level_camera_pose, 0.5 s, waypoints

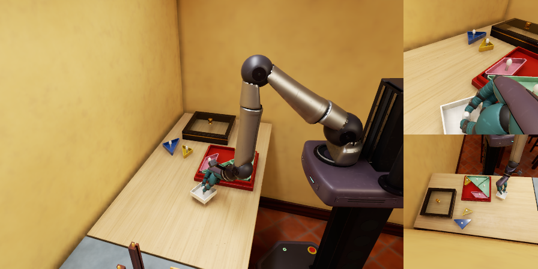R -3 771 827, -51 85 -11, -20 0 98, 3, tips 15 33 124, 16 58 126, 7 44 67, -10 40 59, -21 40 54. Base. Camera 834, -1 52 85, 100 2 0
R499693457449585489480500598003t500500500i500500500m500500500r500500500l500500500 B500500500

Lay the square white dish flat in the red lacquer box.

R511677479448585495492500600000t502509498i501490497m500501496r500501498l500501498
